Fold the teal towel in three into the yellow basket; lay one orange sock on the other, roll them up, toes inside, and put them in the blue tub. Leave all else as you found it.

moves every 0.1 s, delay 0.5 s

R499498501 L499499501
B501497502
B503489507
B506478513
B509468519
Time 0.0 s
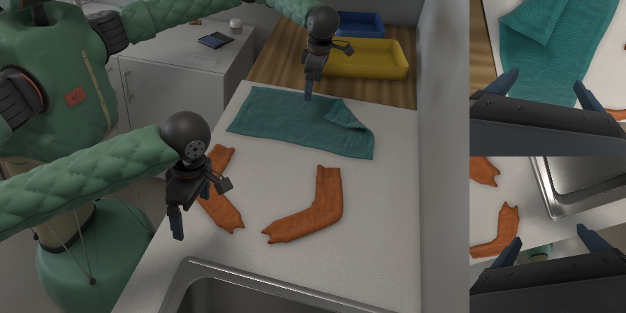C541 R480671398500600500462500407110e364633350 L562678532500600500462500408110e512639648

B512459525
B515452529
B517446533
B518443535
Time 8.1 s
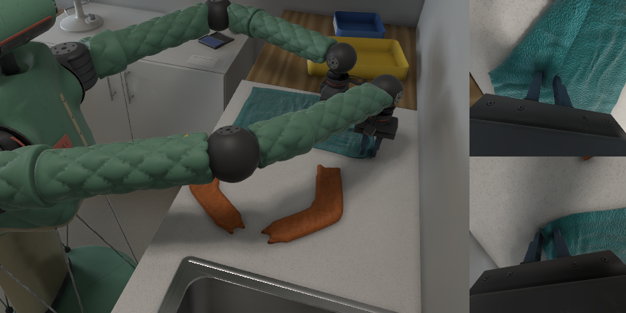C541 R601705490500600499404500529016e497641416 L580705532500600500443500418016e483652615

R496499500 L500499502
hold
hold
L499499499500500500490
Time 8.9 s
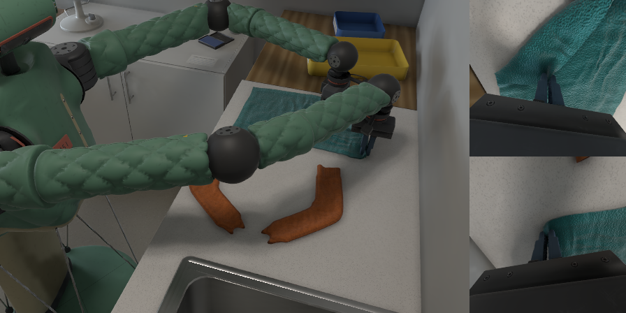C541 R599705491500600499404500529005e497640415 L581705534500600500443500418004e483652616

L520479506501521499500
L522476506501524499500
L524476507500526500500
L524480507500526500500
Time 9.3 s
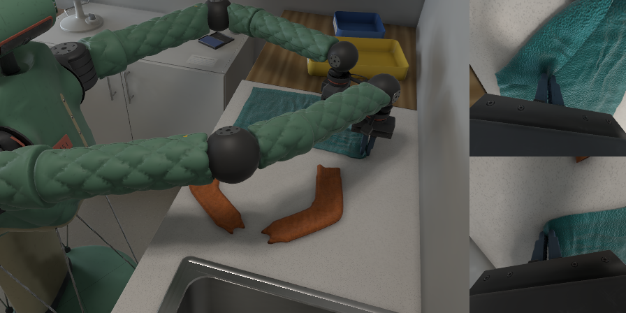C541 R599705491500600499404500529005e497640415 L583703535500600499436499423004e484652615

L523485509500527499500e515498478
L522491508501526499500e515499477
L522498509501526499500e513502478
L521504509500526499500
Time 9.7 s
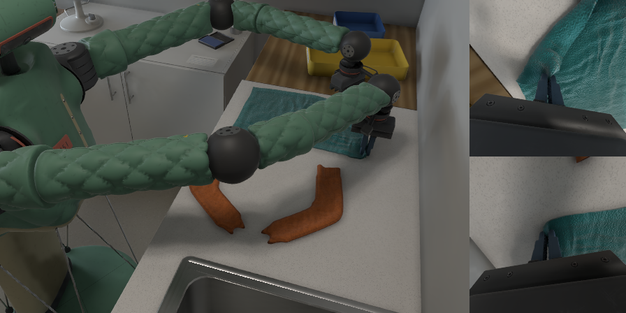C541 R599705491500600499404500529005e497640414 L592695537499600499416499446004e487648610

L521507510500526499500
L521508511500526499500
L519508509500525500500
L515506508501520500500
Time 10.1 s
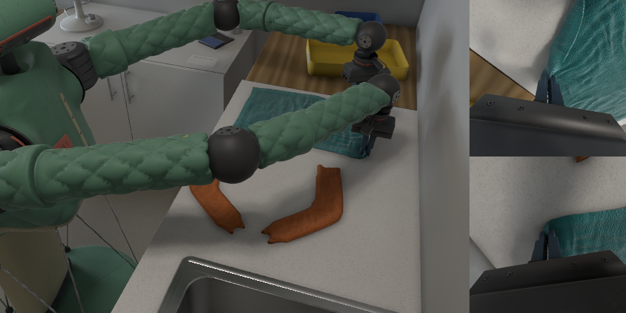C541 R599705491500600499404500529005e497640414 L603692542500600500401500486004e491646603

L509502504501512499500
L502499501
L498497501500501499500
hold
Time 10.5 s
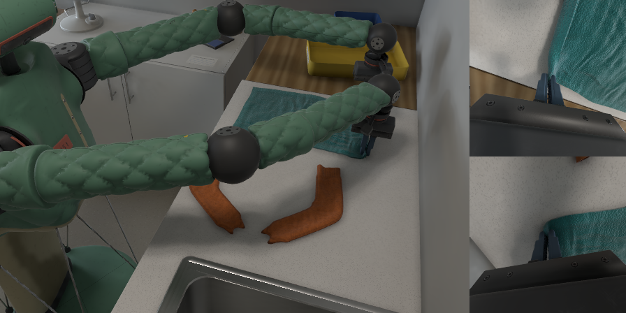C541 R599705491500600499404500529005e497640414 L612696546499600499403499523004e495649598

hold
R491491500500500498500 L492490502500500498500
R484481502499500496500 L484482504499500496500e494497512
R478471504499500495500 L477474506498500494500e488493521
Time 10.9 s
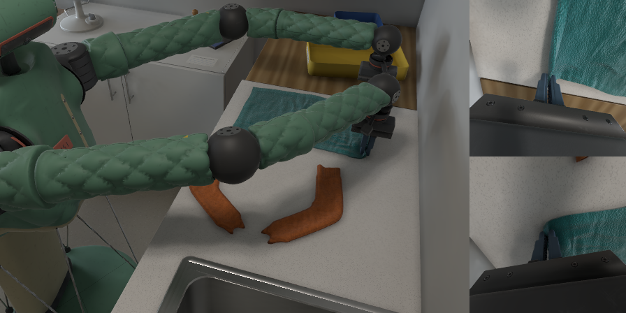C541 R599705491500600499404500529005e497640414 L614697547500600500404500529004e496650596

R475466505499500495500e496479496 L474470507498499494500
R474465505498500495500 L473471508498499494500
R475468505498500495490 L474475507498500493500
R476471505498500495500 L473482508498500493500
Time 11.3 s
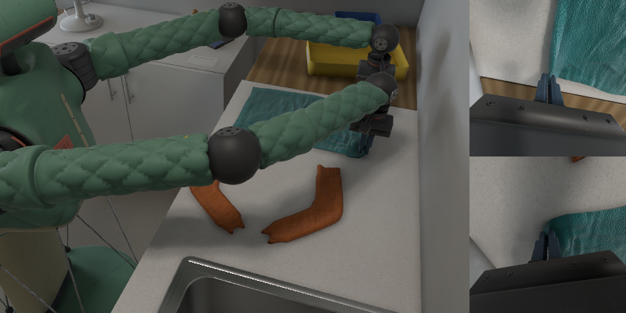C541 R597703492503600499404503529005e496636410 L611694548503600499405503530004e493648601

R475474506498500495500 L471488508498500493500
R472481507498500494500 L470494508497500492500
R470488506498500493500 L469500508497500492500
R469496507498500493500 L467507508497500492500e474511528
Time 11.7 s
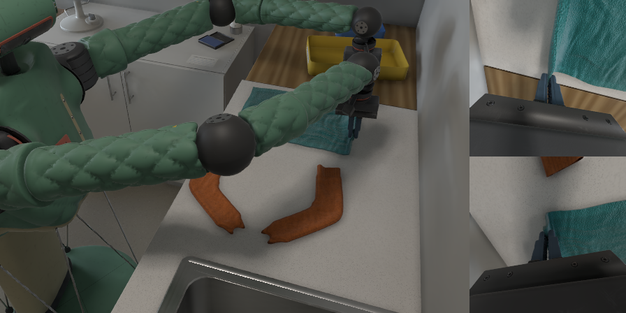C541 R586689495510599497405511529005e493623404 L601683551512599496405513529004e483645614

R468504508498500493500 L467512509497499492500e470510529
R466511508498500492500 L466514509497499492500e468514529
R466514508497500491500 L467515509498500492500e469515526
R466515508497500491500 L469515508498500492500
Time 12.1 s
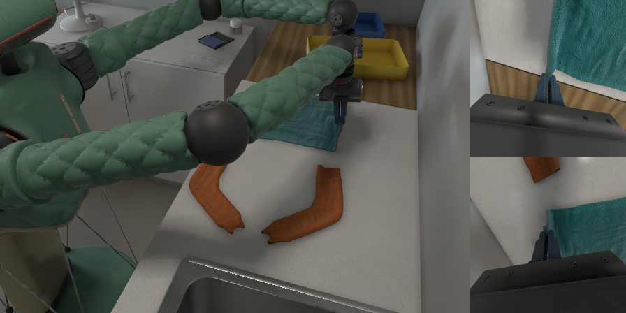C541 R574681499521598494407522528004e489613399 L587682555524597492408525529004e472648628

R466515508497500492500 L473515507498500493500
R472515506498500493500 L478514505498499494500
R479515504498500494500e501499513 L483514504498499495500
R483516503499500495500e502501514 L486515503498500496500
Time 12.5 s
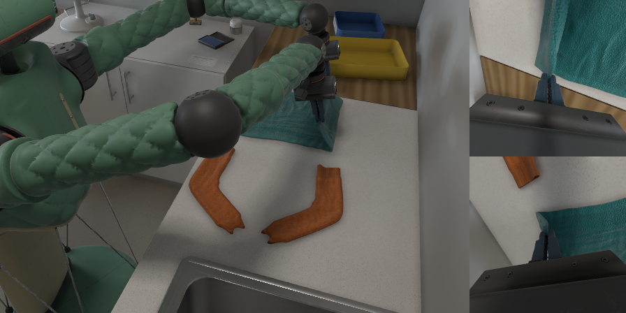C541 R560686503533594490410534527004e486607397 L574688559536593489411537528004e457652641

R485515503499500496500 L487515503499500496500
R486515503498500496500 L488515503499499496500
R487515502498501496510 L489513503499499496510
R490511501499501497505 L491507502499500497509
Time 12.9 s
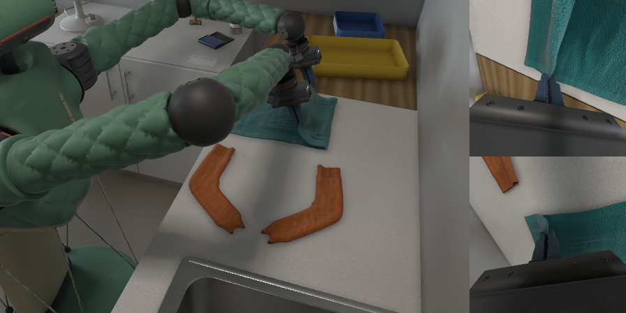C541 R549694506542590487414544526004e484603400 L566695562543589487415545526004e446656649

R493505500500500498509 L494499500499500499518
R495499500 L495495499
R495495500 L493494500
R490495502 L488495502
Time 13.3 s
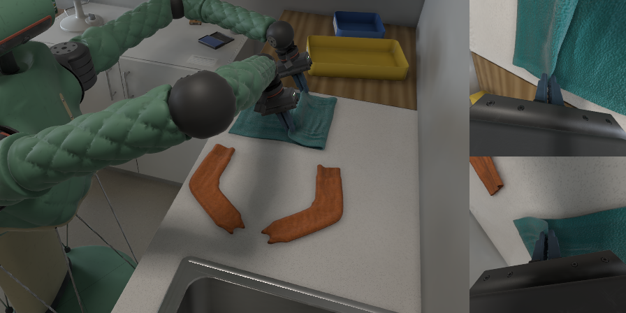C541 R544701508547587485417549525014e484602403 L561701563547587486417549526004e440659653

R484496504 L483496504
R481496506 L480497505
R480497505 L480497504
R479497504500500502500 L481496505501500502500
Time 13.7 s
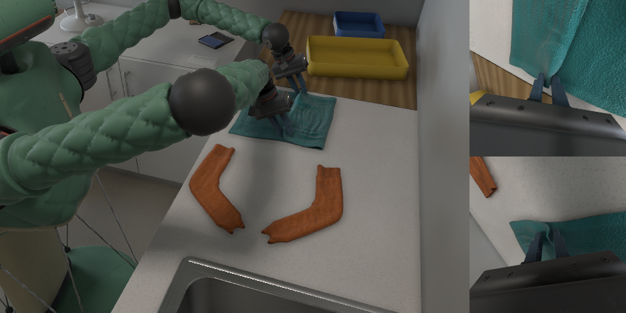C541 R542701508548587486417550525022e484601404 L560700564548587485417550525022e438659654

R478495505501500505505 L479495504502500505505
R473492507503501509500e503505501 L474491505503501509500
R468489508504501513510e504507497 L469488507504501513510
R464487508505501516500e505511493 L465486508505501516500
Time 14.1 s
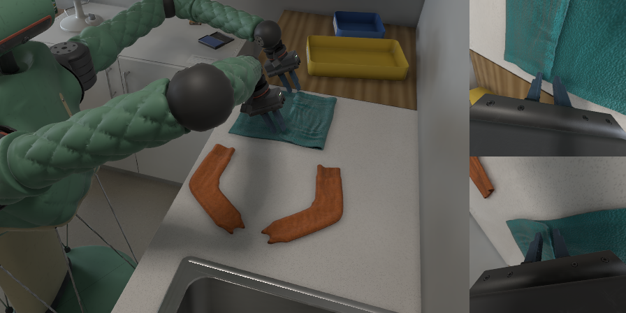C541 R534700511548587486417550525022e483600405 L551699566548587485417550525022e431659657

R463486509506502517505 L464485508506501518505
R463485509506502518500 L465485508506502518500
R464484509506501518503 L466485508506502518503e506492497
R468487508505501515500 L470486506505501516500
